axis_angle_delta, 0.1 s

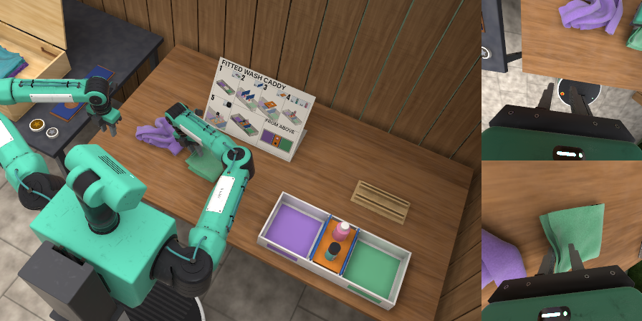R 607 58 41, -1 -40 -92, -1 -92 40, 28. L 421 311 235, -1 -1 -100, 0 -100 1, 32. Base. Camera -264 -488 1562, 51 21 -84, 46 -89 6

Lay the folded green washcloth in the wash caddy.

right position: 0.0 -0.4 2.8; rotation: 0.98 0.01 -0.21 2.4; gripper: 2.9
left position: 0.0 0.0 0.0
base: 0.0 0.0 0.0
